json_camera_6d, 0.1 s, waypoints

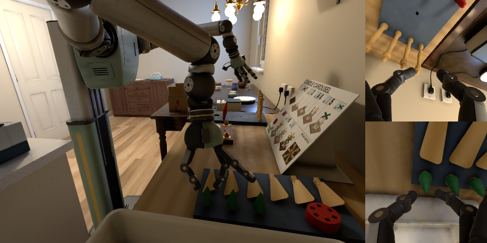R 58 147 441, 7 100 -1, 100 -7 0, 28, tips 0 -24 145, 23 101 131, 0 22 147, -23 101 131. L 364 -252 1109, 44 82 37, -22 -30 93, 34, tips 0 27 145, 23 -103 129, 0 -25 147, -23 -103 129. Base. Camera 371, -5 -95 -32
{"right": {"position": [0.058, 0.147, 0.441], "rotation": [0.003, 0.012, 1.000, 0.997, -0.074, -0.002], "gripper": 0.028, "thumb": [0.000, -0.024, 0.145], "index": [0.023, 0.101, 0.131], "middle": [0.000, 0.022, 0.147], "ring": [-0.023, 0.101, 0.131]}, "left": {"position": [0.364, -0.252, 1.109], "rotation": [-0.871, 0.488, -0.055, -0.225, -0.296, 0.928], "gripper": 0.034, "thumb": [0.000, 0.027, 0.145], "index": [0.023, -0.103, 0.129], "middle": [0.000, -0.025, 0.147], "ring": [-0.023, -0.103, 0.129]}, "base": [0.000, 0.000, 0.000]}

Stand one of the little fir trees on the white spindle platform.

{"right": {"position": [0.059, 0.163, 0.443], "rotation": [-0.002, 0.022, 1.000, 0.997, -0.082, 0.004], "gripper": 0.028, "thumb": [0.000, -0.024, 0.145], "index": [0.023, 0.103, 0.128], "middle": [0.000, 0.022, 0.147], "ring": [-0.023, 0.103, 0.128]}, "left": {"position": [0.363, -0.253, 1.108], "rotation": [-0.871, 0.488, -0.055, -0.225, -0.296, 0.928], "gripper": 0.035, "thumb": [0.000, 0.028, 0.145], "index": [0.023, -0.103, 0.129], "middle": [0.000, -0.025, 0.146], "ring": [-0.023, -0.103, 0.129]}, "base": [0.000, -0.001, 0.000]}
